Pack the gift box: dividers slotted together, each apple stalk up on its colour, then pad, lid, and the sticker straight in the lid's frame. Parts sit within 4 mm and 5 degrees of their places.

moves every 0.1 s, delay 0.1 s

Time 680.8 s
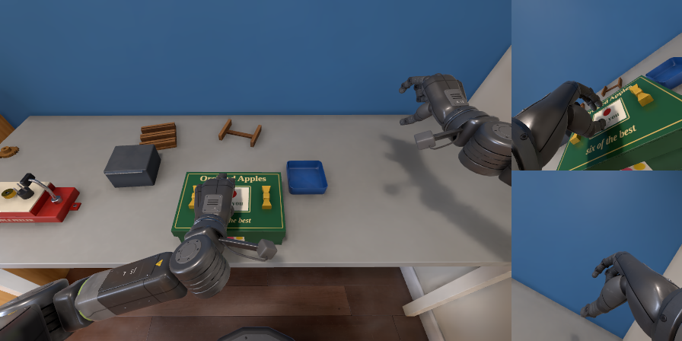C548 R590576377492562578494421562046t515493624i521568625m505541564r490538559l478537554e634562256 L484614332500582557500557418024t515472624i524434625m506433625r490459566l479461560e409614270 E500546

hold
L498498500
L501496500
L514496500e515503509
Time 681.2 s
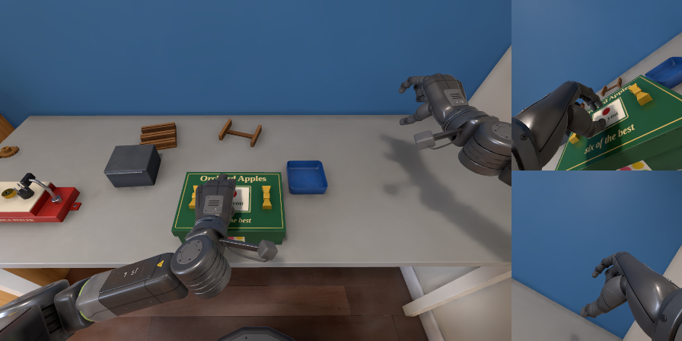C548 R590576377492562578494421562046t515493624i521568625m505541564r490538559l478537554e634562256 L484614332500582557500557418024t515472624i524434625m506433625r490459566l479461560e410614270 E500546

L524498499e526506512
L520501500
L508503500
hold
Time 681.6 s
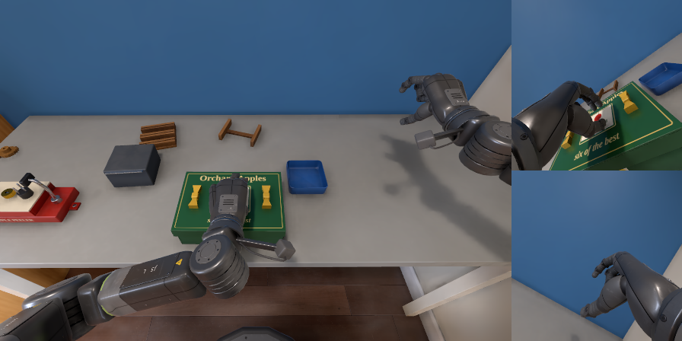C548 R590576377492562578494421562046t515493624i521568625m505541564r490538559l478537554e634562256 L491614332500582557500557418024t515472624i524434625m506433625r490459566l479461560e416616273 E500546

hold
L498498499
L499495500
L500490500
